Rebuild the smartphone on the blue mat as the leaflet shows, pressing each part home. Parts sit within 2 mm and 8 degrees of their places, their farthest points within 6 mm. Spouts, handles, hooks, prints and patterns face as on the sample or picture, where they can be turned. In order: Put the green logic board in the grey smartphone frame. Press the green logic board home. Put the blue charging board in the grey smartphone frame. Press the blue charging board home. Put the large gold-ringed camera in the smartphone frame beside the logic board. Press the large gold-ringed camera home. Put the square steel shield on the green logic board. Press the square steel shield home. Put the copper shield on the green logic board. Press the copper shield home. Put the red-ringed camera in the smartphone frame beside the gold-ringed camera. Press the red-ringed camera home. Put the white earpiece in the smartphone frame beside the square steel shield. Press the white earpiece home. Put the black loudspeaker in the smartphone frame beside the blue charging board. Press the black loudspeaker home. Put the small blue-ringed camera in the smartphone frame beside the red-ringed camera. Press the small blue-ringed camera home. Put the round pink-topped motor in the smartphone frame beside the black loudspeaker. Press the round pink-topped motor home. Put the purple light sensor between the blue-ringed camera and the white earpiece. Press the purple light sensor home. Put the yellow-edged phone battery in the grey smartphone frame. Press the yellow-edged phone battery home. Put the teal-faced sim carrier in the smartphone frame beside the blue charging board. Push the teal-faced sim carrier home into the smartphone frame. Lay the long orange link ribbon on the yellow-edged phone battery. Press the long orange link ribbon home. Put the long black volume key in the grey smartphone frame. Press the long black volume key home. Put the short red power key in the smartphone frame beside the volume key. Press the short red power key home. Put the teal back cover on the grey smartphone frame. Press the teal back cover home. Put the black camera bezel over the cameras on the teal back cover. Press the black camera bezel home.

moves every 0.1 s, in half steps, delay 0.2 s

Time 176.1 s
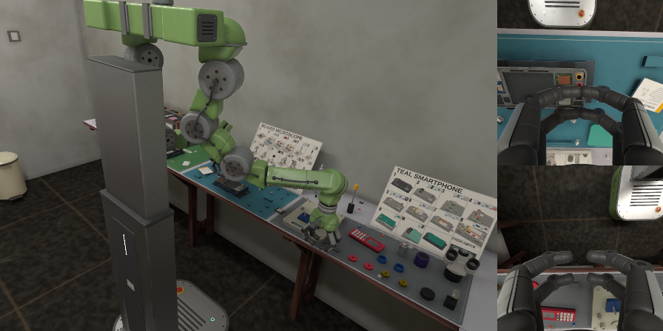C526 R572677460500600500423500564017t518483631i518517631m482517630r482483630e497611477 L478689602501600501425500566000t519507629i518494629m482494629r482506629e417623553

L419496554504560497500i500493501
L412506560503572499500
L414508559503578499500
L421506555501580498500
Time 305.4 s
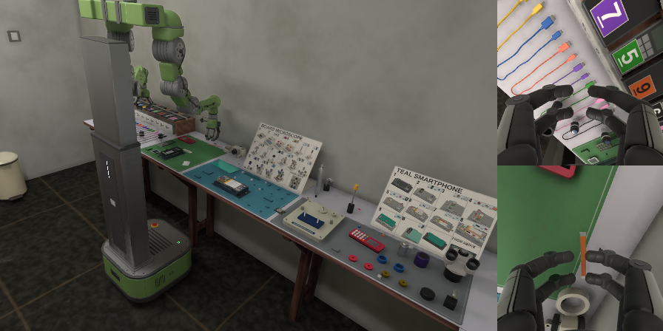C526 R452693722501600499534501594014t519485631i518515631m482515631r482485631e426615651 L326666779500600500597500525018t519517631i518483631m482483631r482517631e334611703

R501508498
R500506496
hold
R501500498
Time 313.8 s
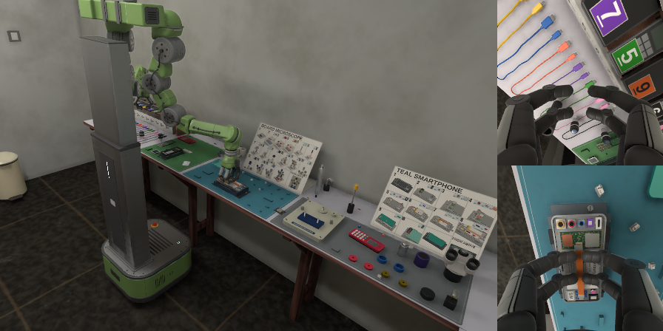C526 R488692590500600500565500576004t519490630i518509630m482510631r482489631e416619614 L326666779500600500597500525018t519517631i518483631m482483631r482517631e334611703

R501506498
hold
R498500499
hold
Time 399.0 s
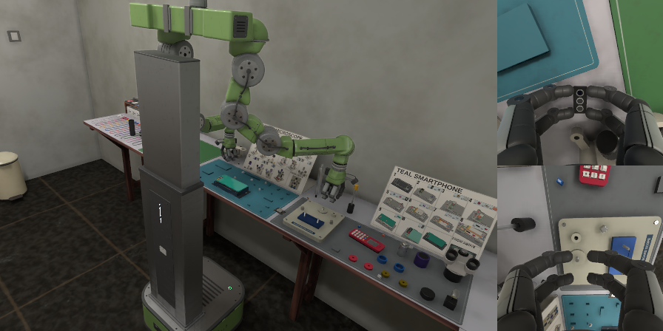C526 R602676536500600500436500423018t519483631i518517631m482517630r482483631e524611531 L482702673500600500452500588015t518515631i518484631m482485630r482516630e438624612

L498500499i500506498m500505497r500495497
Lt500498499i500505498
Li500505498m500506497r500494497
Lt500497499i500506498m500507497r500493497
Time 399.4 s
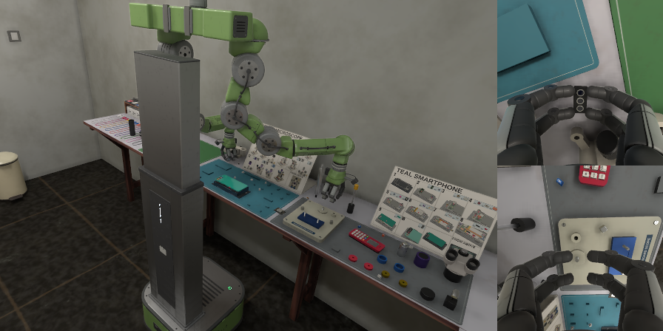C526 R602676536500600500436500423018t519483631i518517631m482517630r482483631e524611531 L482702673500600500452500588015t518516630i518485630m482485630r482515630e438624612

L498496499i500506497
L498490499m500506497
L498484499i500505497r500494497
L499476497m500505497
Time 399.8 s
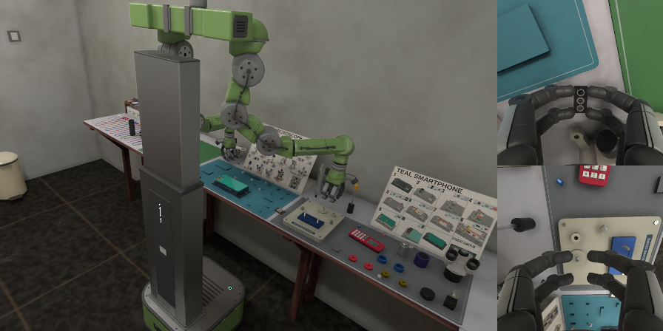C526 R602676536500600500436500423018t519483631i518517631m482517630r482483631e524611531 L482702673500600500452500588014t518516630i518485630m482485630r482516631e438624612

L497468496500496500500
L498456495500488500500i500504498m500505498
L497438489500472500500
L497426485500462500500
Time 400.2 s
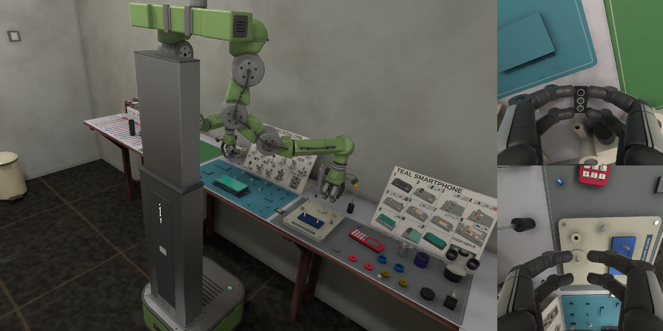C526 R602676536500600500436500423018t519483631i518517631m482517630r482483631e524611531 L482697673500600500451500587014t518516630i518485630m482485630r482516631e437624611

L497430485498468499500
L498444487498482499500t500498498
L499466493499492502500m500504498
hold
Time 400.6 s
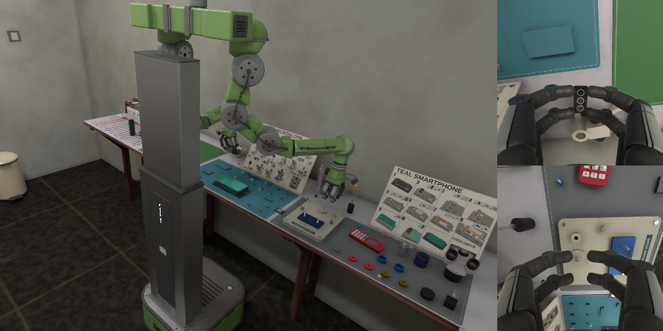C526 R602676536500600500436500423018t519483631i518517631m482517630r482483631e524611531 L482683670500600500433500574014t518516630i518485630m482485630r482516631e435623608

Lr500495498
L497500501498500499500
hold
hold
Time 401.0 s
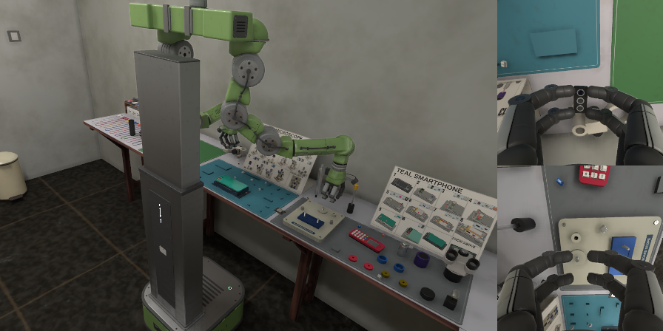C526 R602676536500600500436500423018t519483631i518517631m482517630r482483631e525611531 L482680669499600500432499573014t518516630i518485630m482485631r482516630e436623608

hold
B495496500
L498500499 B486490500
B475482500
B466476500
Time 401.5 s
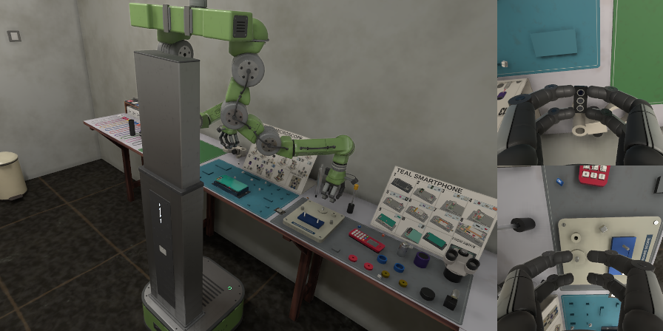C526 R602676535500600500436500423018t519483631i518517631m482517630r482483631e524611530 L482680669500600500432500573014t518516630i518485630m482485631r482516630e436623607

B457470500
B450465500
B446461500
B445460500
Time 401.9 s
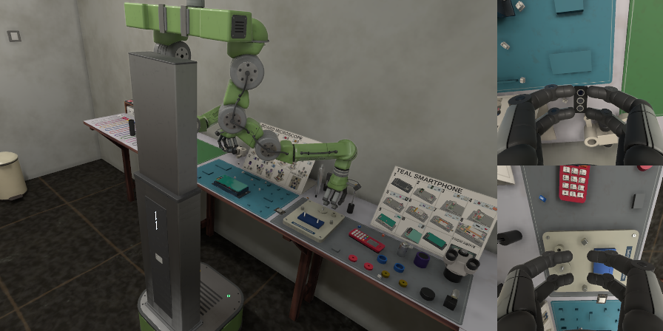C526 R600676520500600500436500423018t519483631i518517631m482517630r482483631e523611514 L480680654500600499432500573014t518516630i518485630m482485631r482516630e434623591

B445461500
B447463500
B451465500
B457469500
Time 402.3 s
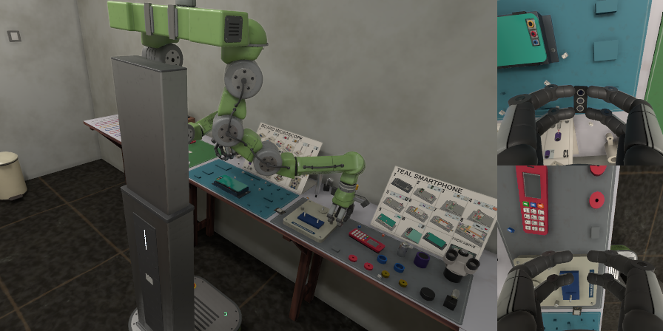C526 R598676491500600501436501423018t519483631i518517631m482517630r482483631e521611487 L478680625500600500432500573014t518516630i518485630m482485631r482516630e432623564

B465475500
B474481500
B484488500
hold
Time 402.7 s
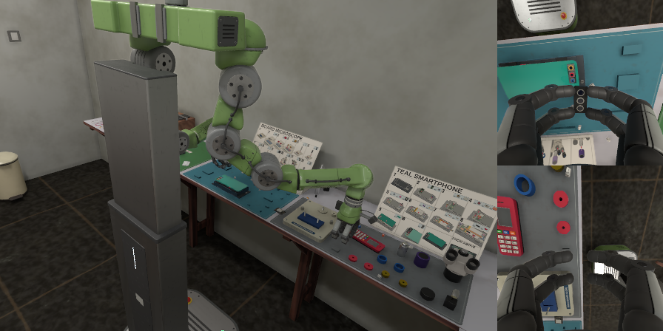C526 R596676469500600501436501423018t519483631i518517631m482517630r482483631e519611465 L476680603500600500432500573014t518516630i518485630m482485631r482516630e430623542

hold
hold
hold
hold
